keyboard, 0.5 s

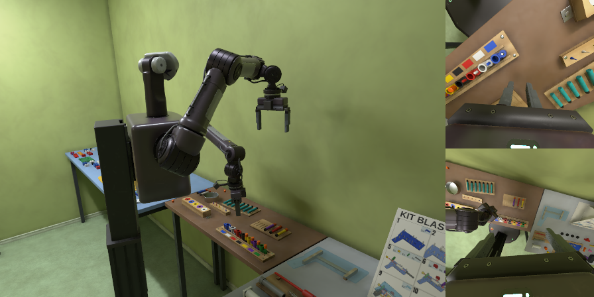R 186 254 1239, 0 100 0, 82 0 -58, 110. L 38 669 1355, 6 100 2, 4 -2 100, 26. Base. Camera 741, -1 26 97, 100 5 0

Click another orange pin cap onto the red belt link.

L> a25 w138 i1 q9 l3
